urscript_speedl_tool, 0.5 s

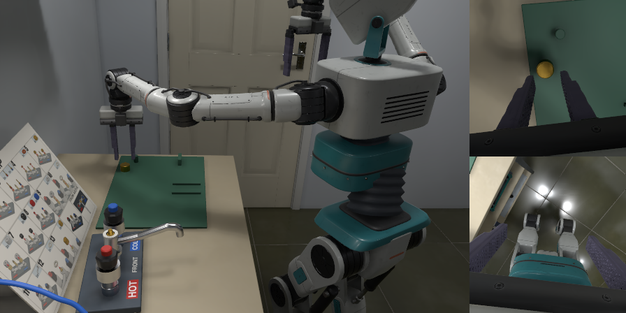R 243 324 1299, 0 100 0, 86 0 51, 128. L -328 617 1202, 1 100 -1, 99 -1 16, 42. Base. Camera 685, 3 45 89, 100 -6 0

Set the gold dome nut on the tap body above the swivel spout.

speedl(in_tool([0.000, 0.000, 0.000, 0.00, 0.00, 0.00]), a=5) # right
rq_move(0) # right
speedl(in_tool([0.016, -0.001, 0.012, 0.00, 0.01, 0.06]), a=5) # left
rq_move(172) # left
set_base([0.000, 0.000, 0.000])
